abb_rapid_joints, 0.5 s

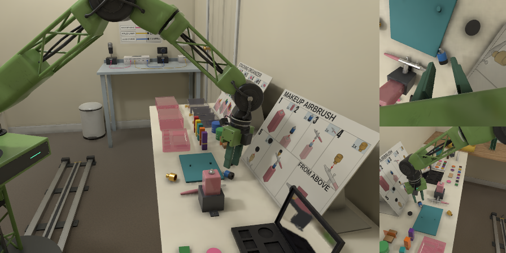R joints -12 50 82 -5 57 45, 939 170 44, -14 -10 -99, 49 86 -15, 35. Torso joints 566. Base. Camera 1017 -664 515, -24 90 -37, 97 25 0
MoveAbsJ [-12.0,50.0,81.9,-4.7,57.0,45.1], vmax, fine, tool0;
g_MoveTo 34.9;
Set_torso [566.1];
Set_base [0.0,0.0,0.0];

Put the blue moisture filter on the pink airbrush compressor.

MoveAbsJ [-11.9,51.4,84.0,-5.7,53.5,45.4], vmax, fine, tool0;
g_MoveTo 28.9;
Set_base [0.1,-0.1,0.0];
